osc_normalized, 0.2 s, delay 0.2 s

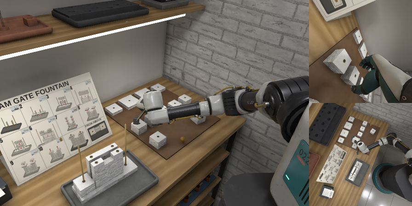R 294 -675 874, -42 -37 -83, 66 -75 0, 67, tips 15 6 125, 21 88 126, 4 87 125, -13 89 121, -27 90 109. Base. Camera 379 262 1575, -9 -82 -56, -100 7 6

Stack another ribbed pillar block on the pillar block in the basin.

[0.003, -0.001, -0.030, 0.000, 0.000, 0.000, -0.40, 0.000, 0.000, 0.000, 0.000, 0.000, 0.000, 0.000, 0.000, 0.000, 0.000, 0.000, 0.000, 0.000, 0.000, 0.000, 0.000, 0.000, 0.000]
